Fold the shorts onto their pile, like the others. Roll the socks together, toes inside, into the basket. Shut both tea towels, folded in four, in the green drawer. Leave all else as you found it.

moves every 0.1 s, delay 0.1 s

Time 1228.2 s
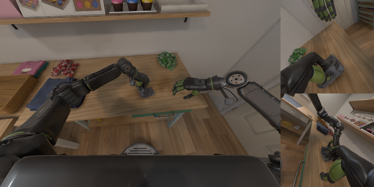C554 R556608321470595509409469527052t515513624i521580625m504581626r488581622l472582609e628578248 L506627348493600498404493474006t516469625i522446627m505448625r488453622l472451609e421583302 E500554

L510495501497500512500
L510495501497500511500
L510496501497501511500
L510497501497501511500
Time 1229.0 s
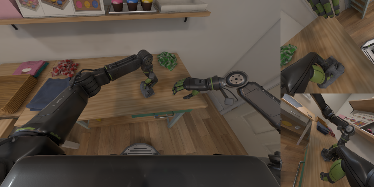C554 R555608321470595509409469527052t515513624i521580625m504581626r488581622l472582609e628578248 L514626349460591489412459478006t516468625i522446627m505449625r488454621l472451609e448573311 E500554

L509504501499501509500e531489500
L509504500499501508500e531488500
L508505500498500508500e532489497
L508505501498500508500e537492494
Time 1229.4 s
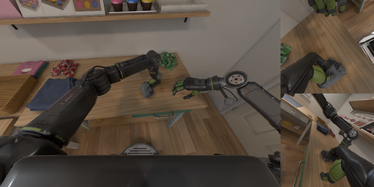C554 R555608321470595509409469527052t515513624i521580625m504581626r488581622l472582609e628578248 L517628350450586488417449480005t516468625i522447627m505449625r488454621l472451609e457569310 E500554

L508504502498501508500
L507503500499501508500
L503502498
hold
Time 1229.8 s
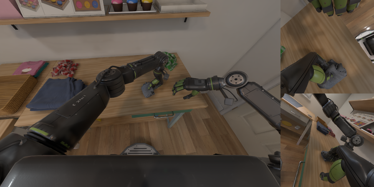C554 R555608321470595509409469527052t515513624i521580625m504581626r488581622l472582609e628578248 L520630351440579486423439482005t516468625i522447627m505449625r488454621l472451609e473566307 E500554

L498499499500500500500
hold
hold
L500499498501500496500
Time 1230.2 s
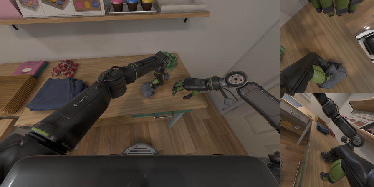C554 R555608321470595509409469527052t515513624i521580625m504581626r488581622l472582609e628578248 L520630351440579486423438482005t516468625i522447627m505449625r488454621l472451609e475566306 E500554

L500499499502500492500t502468487i497518493m499505497r500499499l499497501
L499499499502500490500t500487495i499500498m499492499r499490501l498488501
L500498499502500490500t498507499i498485499m499482500r499479501l499476501
L500499498502500490500t498513499i496481499m500481500r500479500l500481500
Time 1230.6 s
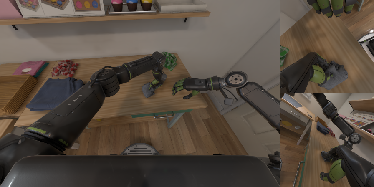C554 R555608321470595509409469527052t515513624i521580625m504581626r488581622l472582609e628578248 L521631351449585488417448481008t516467624i524443627m504443625r487446622l471443610e467568309 E500554

L501499499503500490500t499516500i497482498m500485500r501486499l501490499
L501499499503500490500i498491499m500494500r501491499l502494498e480501504
L500499499502500490500t500502501i499498500r500496500l501496499
L499499499502500490500t500499500e481501502
